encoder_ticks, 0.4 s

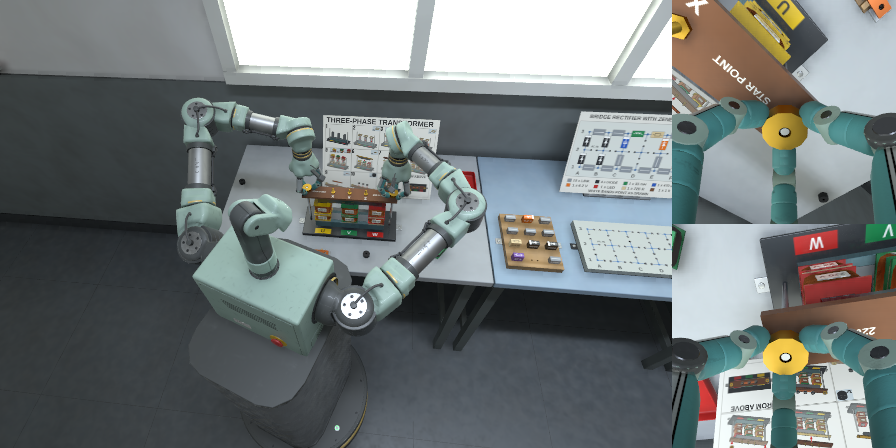R joints 102 29 -92 89 -118 115 132, 536 -140 196, 0 0 -100, 34 94 0, 25, tips 0 -20 146, 17 10 146, -18 11 146. L joints 117 33 -109 112 -98 94 -130, 442 135 196, 0 0 -100, -100 -9 0, 25, tips 0 21 146, 18 -10 146, -18 -10 146. Torso joints 316. Base. Camera -287 -358 1175, 52 28 -81, 43 -90 -3
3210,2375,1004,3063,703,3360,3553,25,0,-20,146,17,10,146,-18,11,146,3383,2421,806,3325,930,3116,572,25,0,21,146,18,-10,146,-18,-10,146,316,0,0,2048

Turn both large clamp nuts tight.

3181,2374,1050,3060,653,3407,3935,32,0,-24,147,21,12,147,-22,13,146,3393,2418,793,3321,942,3105,173,32,0,25,146,21,-12,146,-21,-12,146,316,0,0,2048
